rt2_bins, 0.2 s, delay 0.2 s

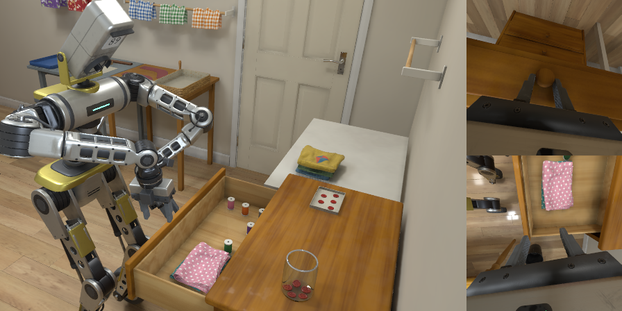R 483 -168 961, 5 13 -99, 96 26 8, 60. L 360 70 759, 64 5 -76, -8 100 -1, 36. Base. Camera 1090 -873 1644, -42 78 -46, 87 49 5

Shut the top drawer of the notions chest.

0 128 128 128 128 128 128 115 130 129 128 128 128 128 185 128 128 128
